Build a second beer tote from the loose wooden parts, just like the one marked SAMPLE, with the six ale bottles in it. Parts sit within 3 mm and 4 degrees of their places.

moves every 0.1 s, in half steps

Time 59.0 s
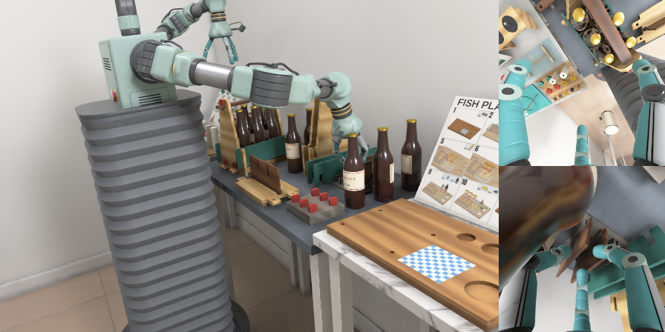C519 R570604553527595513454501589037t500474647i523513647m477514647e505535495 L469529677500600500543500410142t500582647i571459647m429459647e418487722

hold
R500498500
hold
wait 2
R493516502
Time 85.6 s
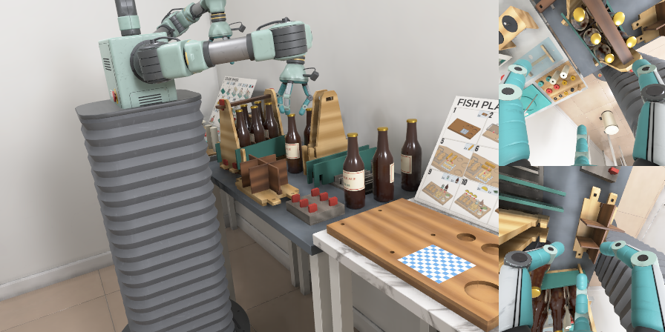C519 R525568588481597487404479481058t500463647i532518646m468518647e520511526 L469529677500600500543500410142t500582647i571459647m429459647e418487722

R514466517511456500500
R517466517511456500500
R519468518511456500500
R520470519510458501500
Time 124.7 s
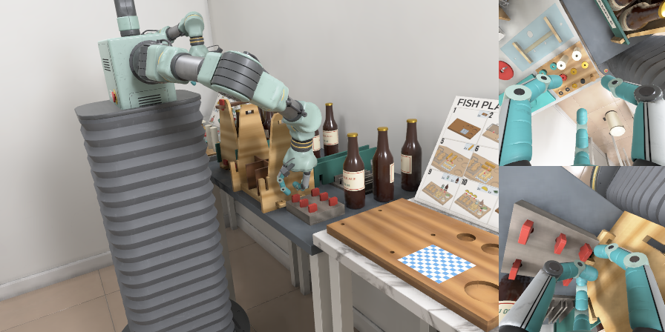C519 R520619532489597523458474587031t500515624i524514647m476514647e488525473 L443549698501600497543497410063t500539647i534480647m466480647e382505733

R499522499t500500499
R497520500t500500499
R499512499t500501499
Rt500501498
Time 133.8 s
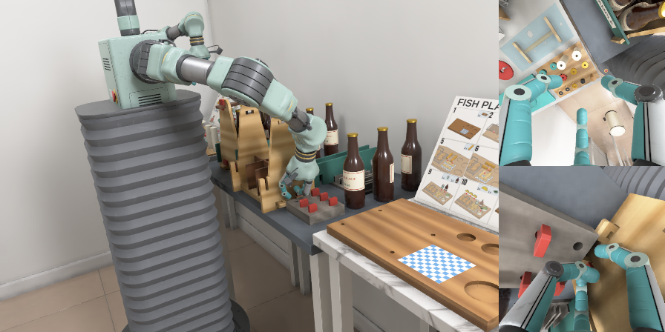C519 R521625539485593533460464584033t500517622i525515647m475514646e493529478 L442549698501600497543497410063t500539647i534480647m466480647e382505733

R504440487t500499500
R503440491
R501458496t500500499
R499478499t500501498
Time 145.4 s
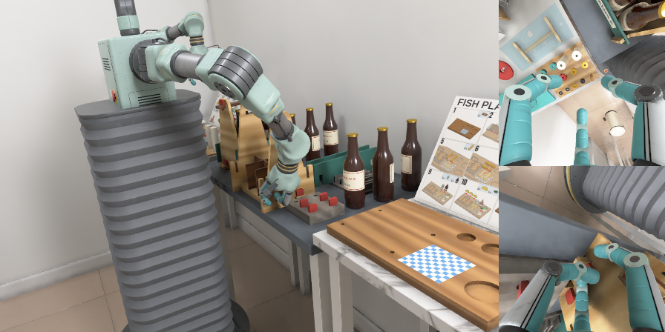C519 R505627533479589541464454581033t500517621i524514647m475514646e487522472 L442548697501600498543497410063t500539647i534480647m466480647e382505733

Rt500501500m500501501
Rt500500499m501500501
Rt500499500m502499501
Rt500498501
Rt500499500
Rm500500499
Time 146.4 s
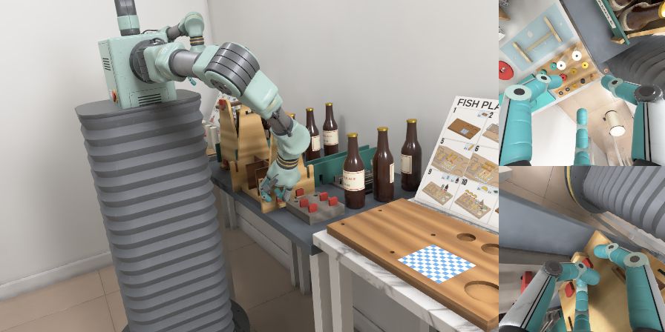C519 R506622531480589541464455581033t500516619i524514647m475514646e484520470 L443549698501600497543497410063t500539647i534480647m466480647e382505733

R540436461484500496500t500501498m500500501e468496481
R565460446476498496500t500501499e499504499 Le504502501
R582484435470498496500e524506521
R589496433467498496500t500500501e540506530
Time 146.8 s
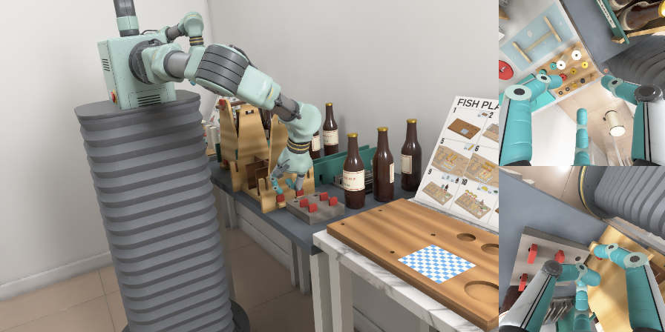C519 R516614522482594529462466586034t500517618i524514647m475515647e481520468 L442549697501600497543497410063t500539647i534480647m466480647e382505733

R581500439470498496500t500500502e545500532
R564502451474498495500
R542500465482498496500t500500502
R519496483t500500502
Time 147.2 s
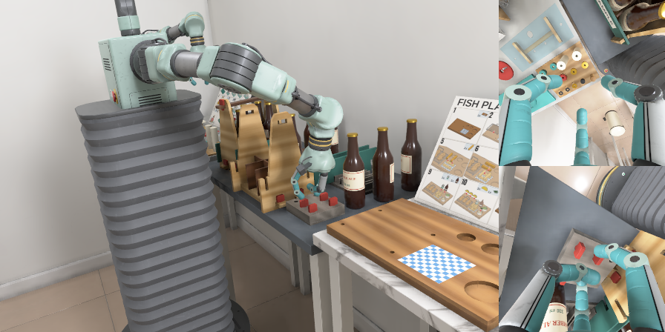C519 R529615512484598513461481590034t500517620i524514647m475515647e488520472 L443549698501600497543497410063t500539647i534480647m466480647e382505733

hold
Rt500500499
Rt500499500
Rt500499500
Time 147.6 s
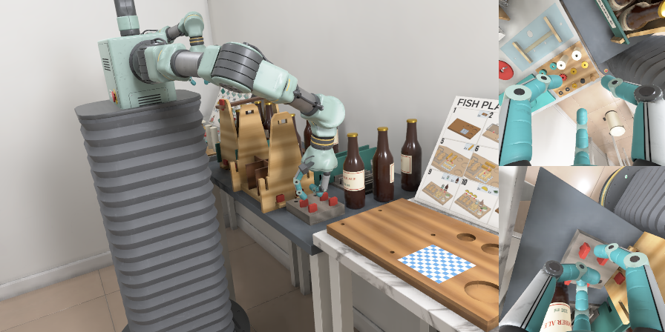C519 R530615511484598512461483590033t500517621i524514647m475515647e488520473 L442548697501600498543497410063t500539647i534480647m466480647e382505733

Rt500500499
R497506500
R497520500t500501500
R497530500t500500499
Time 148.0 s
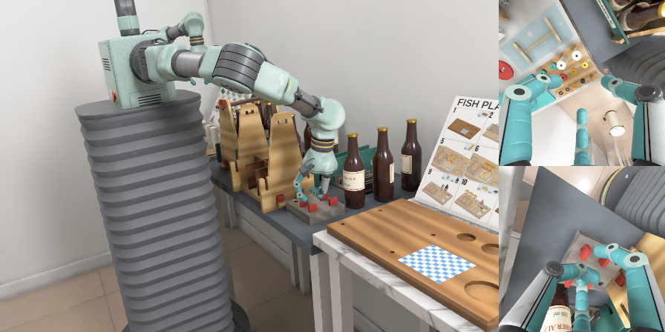C519 R530617511484598511461483590033t500517620i524514647m475515647e489520473 L442548697501600498543497410063t500539647i534480647m466480647e382505733

R499530501t500499500
R499526501t500498501
R499522501t500499500
R497516500
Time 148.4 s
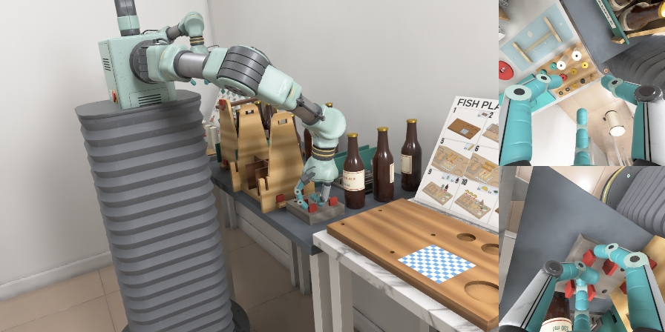C519 R530623511484598512461483590033t500516620i524514647m475515647e491522475 L443549697501600497543497410063t500539647i534480647m466480647e382505733

hold
Rt500500499
Rt500501499
Rt500501499
Rt500501498
Rt500501499i498499501m502499501
hold
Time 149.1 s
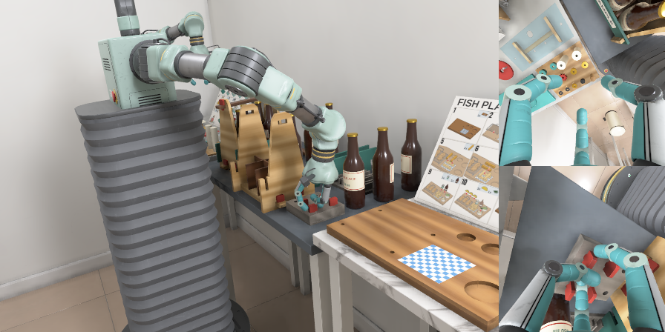C519 R530623511484598512461483590033t500517617i524514647m476514648e491523476 L442548697501600498543497410063t500539647i534480647m466480647e382505733

Rt500500501
Rt500500502i498499501m502499501
Rm502499500
Rt500500502i498499500m503498500
Rt500500502i497498499m503498499
Rt500499503i497498500m503498500
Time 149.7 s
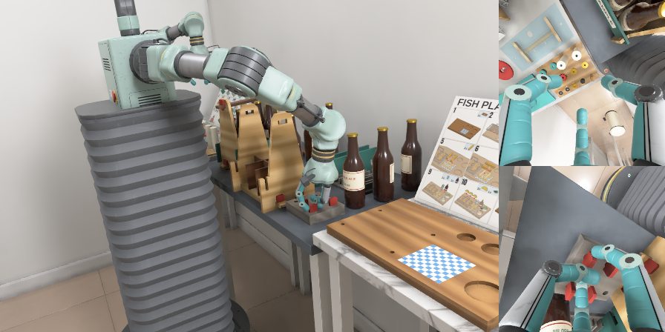C519 R530623511484598512461483590027t500518621i521512648m479512648e491523476 L442548697501600498543497410063t500539647i534480647m466480647e382505733

Rt500499503m503498499
Rt500499503i497499500
Ri496499499m504498499
Rt500500499
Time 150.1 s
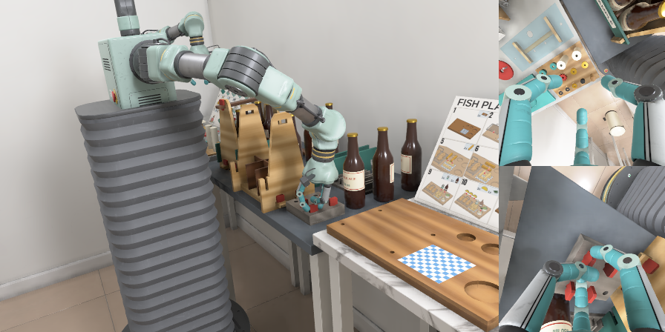C519 R530623511484598512461483590025t500516624i520511648m480510648e491523476 L442548697501600498543497410063t500539647i534480647m466480647e382505733

Rt500500499m504500499
hold
R497482500t500499500
R497456500i496499499
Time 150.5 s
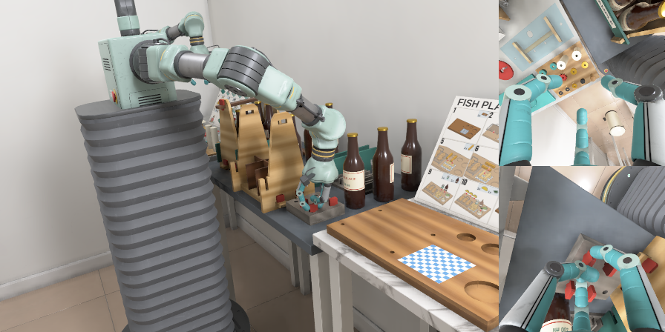C519 R530623511484598511461483590024t500516623i520511648m481511648e491522476 L442549697501600498543497410063t500539647i534480647m466480647e382505733

R496430502500496500500
R493412504500490497500
R486402509500480494500
R479396516501468493500
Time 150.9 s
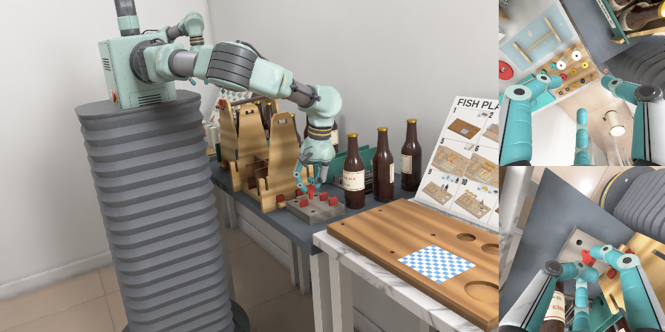C519 R529606512486598510453484587024t500516623i520511648m481511648e485519471 L442548697501600498543497410063t500539647i534480647m466480647e382505733

R475392520500460492500
R474390522500456492500
R474390522497456492500
R472390523498456493500
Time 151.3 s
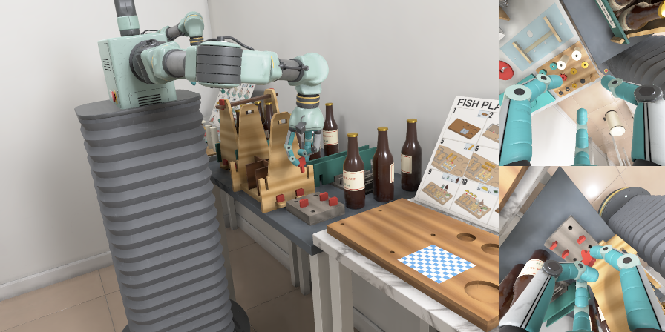C519 R525589516489599507433487573024t500516623i520511648m481511648e479517466 L442548697501600498543497410063t500539647i534480647m466480647e382505733

R471392525498456493500
R471392527498456493500
R469394529497456494500
R467396532497456494500
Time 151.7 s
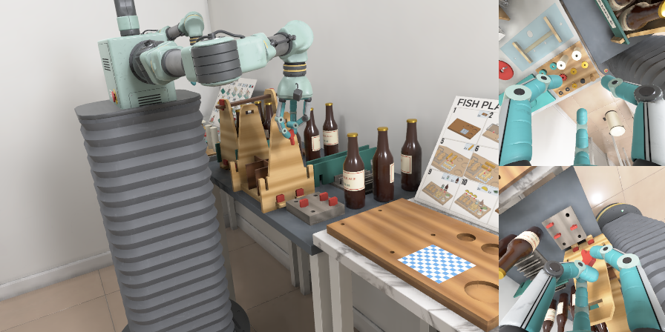C519 R520570520492600503415492552024t500515623i519511648m481511648e478515466 L442548697501600498543497410063t500539647i534480647m466480647e382505733

R464400535497456494500
R463402539496456493500
R460408542494456494500e532456528
R456414549494454497500
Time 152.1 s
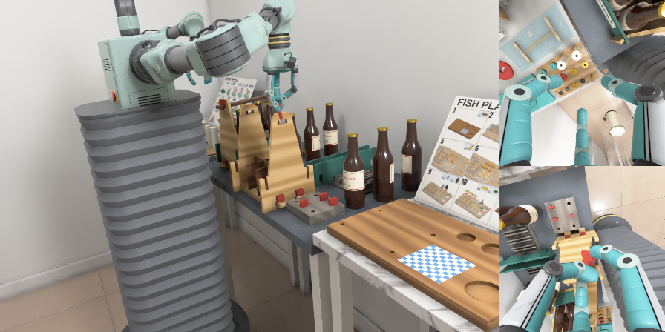C519 R513550528497600498403497523024t500516623i520511648m481511648e482510469 L442548697501600498543497410063t500539647i534480647m466480647e382505733

R452422553494454497500
R448432561494456497500
R443442568494456497500
R441454573494456497500
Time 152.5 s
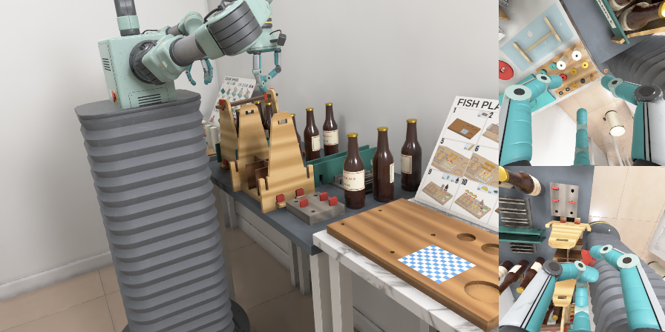C519 R504538539501600494400500494024t500516623i520511648m481511648e489500476 L442549698501600498543497410063t500539647i534480647m466480647e382505733

R441466576494456497500
R442476580493456499500
R445484586493456499500
R451490592493456499500e559446609
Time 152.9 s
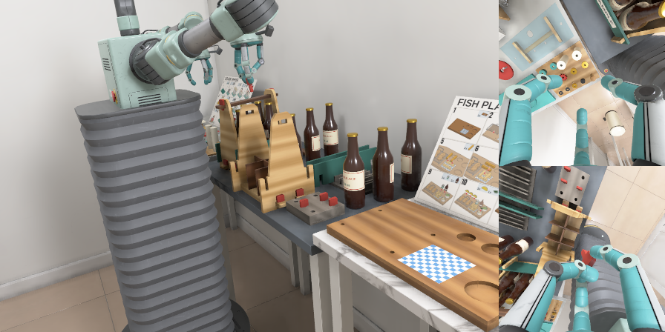C519 R495534554505599489406501467024t500515623i520511648m481511648e499489490 L442549698501600498543497410063t500539647i534480647m466480647e382505733

R454496594493456502500e555450619
R458500596493456502500
R461506596493456502500
R464512596492456500500
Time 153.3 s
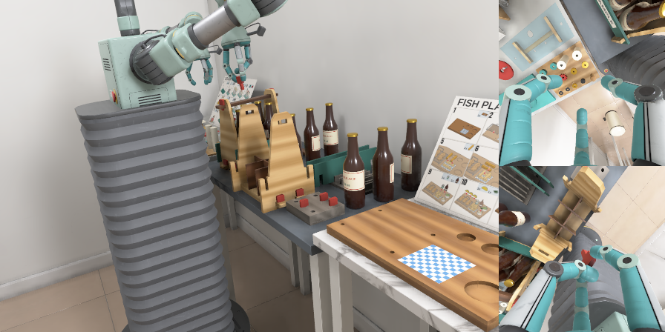C519 R488535572508599485419498442024t500516623i520511648m481511648e509481513 L442549698501600497543497410063t500539647i534480647m466480647e382505733

R464520596492456500500
R465528594490456502500
R467540590492456503500
R468548586492456503500
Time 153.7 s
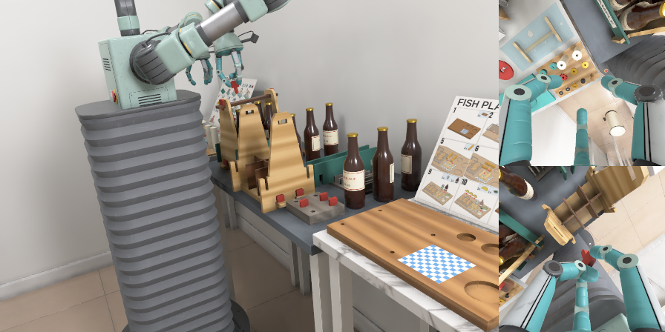C519 R482541590512598481438493422024t500516623i520511648m481511648e514479540 L442549698501600497543497410063t500539647i534480647m466480647e382505733

R468558580490458502500
R469566573489458503500
R473578563489456503500
R477588550487456505500
